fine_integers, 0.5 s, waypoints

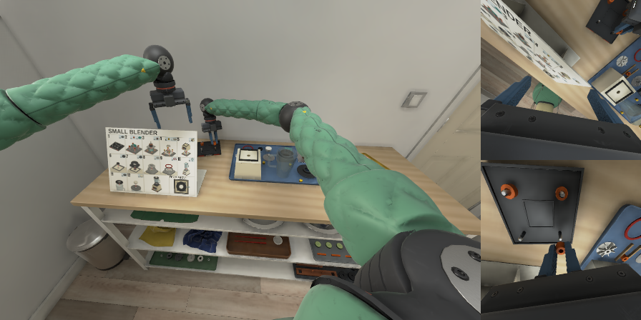R 974 -252 80, -25 0 -97, -1 -100 0, 16. L 799 -55 320, 0 0 -100, 0 -100 0, 110. Base. Camera 148 -37 597, 71 -34 -62, -42 -91 1
97387,-25173,7967,-31166,214,3947,1650,79916,-5516,31961,-31396,-9,37,11000,0,0,0

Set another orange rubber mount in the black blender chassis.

97291,-25353,6853,-31158,201,3834,1475,79800,-5578,32049,-31386,-4,21,11000,10,5,13
